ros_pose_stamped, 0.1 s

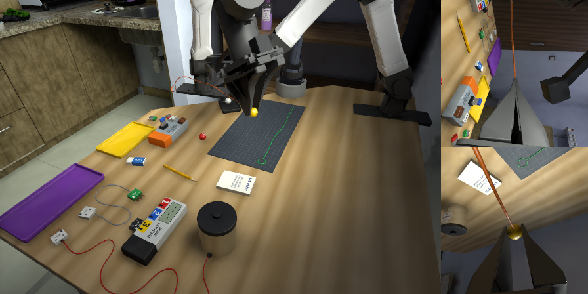R 409 -30 149, 29 45 -85, -85 52 -1, 19. L 326 -137 155, 92 -37 -14, 4 -25 97, 0. Camera 864 91 411, -73 -31 -60, -36 93 -4
right_pose: {position: {x: 0.4094, y: -0.0296, z: 0.1495}, orientation: {x: -0.470, y: 0.839, z: 0.129, w: 0.243}}
right_gripper: {position: 0.0187}
left_pose: {position: {x: 0.3263, y: -0.1370, z: 0.1555}, orientation: {x: 0.668, y: 0.350, z: 0.424, w: 0.502}}
left_gripper: {position: 0.0000}

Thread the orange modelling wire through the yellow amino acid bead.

right_pose: {position: {x: 0.4093, y: -0.0296, z: 0.1494}, orientation: {x: -0.470, y: 0.839, z: 0.129, w: 0.243}}
right_gripper: {position: 0.0144}
left_pose: {position: {x: 0.3283, y: -0.1354, z: 0.1541}, orientation: {x: 0.668, y: 0.350, z: 0.424, w: 0.502}}
